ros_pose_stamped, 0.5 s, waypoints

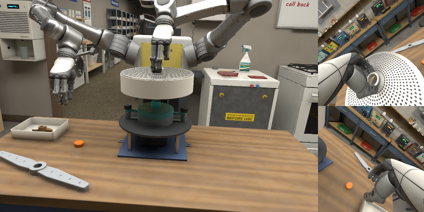R 581 -316 993, 0 0 -100, 100 0 0, 42, tips 14 22 135, 26 80 136, 7 80 136, -11 43 71. L 552 6 1117, 0 0 -100, -100 0 0, 36, tips 14 -23 134, 27 -76 135, 6 -75 135, -11 -47 60. Base. Camera 1382 57 1245, -95 -5 -31, -6 100 4
right_pose: {position: {x: 0.5806, y: -0.3163, z: 0.9932}, orientation: {x: -0.708, y: -0.706, z: 0.001, w: 0.001}}
right_gripper: {position: 0.0423}
right_thumb: {thumb_x: 0.0138, thumb_y: 0.0217, thumb_z: 0.1346}
right_index: {index_x: 0.0256, index_y: 0.0804, index_z: 0.1357}
right_middle: {middle_x: 0.0066, middle_y: 0.0800, middle_z: 0.1357}
right_ring: {ring_x: -0.0110, ring_y: 0.0433, ring_z: 0.0709}
left_pose: {position: {x: 0.5521, y: 0.0058, z: 1.1167}, orientation: {x: 0.707, y: -0.708, z: -0.003, w: 0.000}}
left_gripper: {position: 0.0363}
left_thumb: {thumb_x: 0.0141, thumb_y: -0.0231, thumb_z: 0.1339}
left_index: {index_x: 0.0265, index_y: -0.0757, index_z: 0.1354}
left_middle: {middle_x: 0.0062, middle_y: -0.0754, middle_z: 0.1349}
left_ring: {ring_x: -0.0108, ring_y: -0.0466, ring_z: 0.0604}
base: {forward: 0.0000, left: 0.0000, turn_left: 0.000}

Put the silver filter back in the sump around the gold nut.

right_pose: {position: {x: 0.5808, y: -0.3159, z: 0.9933}, orientation: {x: -0.708, y: -0.706, z: 0.002, w: 0.001}}
right_gripper: {position: 0.0427}
right_thumb: {thumb_x: 0.0137, thumb_y: 0.0218, thumb_z: 0.1346}
right_index: {index_x: 0.0252, index_y: 0.0810, index_z: 0.1355}
right_middle: {middle_x: 0.0065, middle_y: 0.0804, middle_z: 0.1357}
left_pose: {position: {x: 0.5520, y: 0.0048, z: 1.0619}, orientation: {x: 0.706, y: -0.708, z: -0.001, w: 0.002}}
left_gripper: {position: 0.0220}
left_thumb: {thumb_x: 0.0171, thumb_y: -0.0642, thumb_z: 0.1189}
left_index: {index_x: 0.0236, index_y: -0.0541, index_z: 0.1291}
left_middle: {middle_x: 0.0054, middle_y: -0.0549, middle_z: 0.1268}
left_ring: {ring_x: -0.0108, ring_y: -0.0467, ring_z: 0.0604}
base: {forward: -0.0001, left: 0.0001, turn_left: 0.000}
